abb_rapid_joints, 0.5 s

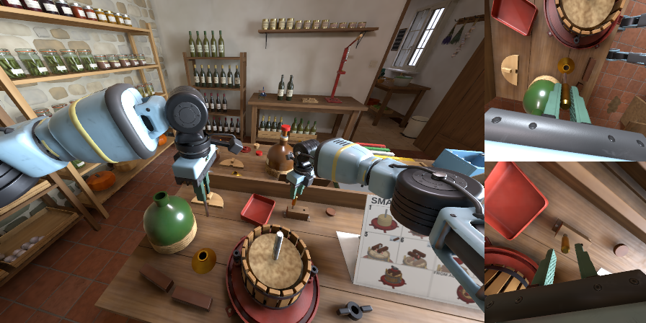R joints 107 19 -104 47 -83 77 -7, 650 -225 144, 1 -1 -100, 57 -82 1, 34. L joints 120 28 -83 101 101 -99 -27, 459 98 341, 0 0 -100, -98 19 0, 15. Torso joints 460. Base. Camera 168 0 635, 83 0 -56, 0 -100 0
T_ROB_R: MoveAbsJ [106.9,19.4,-103.6,47.3,-82.8,77.4,-6.9], vmax, fine, tool0;
T_ROB_R: g_MoveTo 33.6;
T_ROB_L: MoveAbsJ [119.7,27.8,-83.4,100.7,100.7,-99.1,-26.7], vmax, fine, tool0;
T_ROB_L: g_MoveTo 15.2;
Set_torso [459.9];
Set_base [0.0,0.0,0.0];

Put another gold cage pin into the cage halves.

T_ROB_R: MoveAbsJ [102.9,17.5,-103.8,43.3,-83.7,74.2,-8.4], vmax, fine, tool0;
T_ROB_L: g_MoveTo 0.0;
Set_base [0.0,-0.2,0.0];
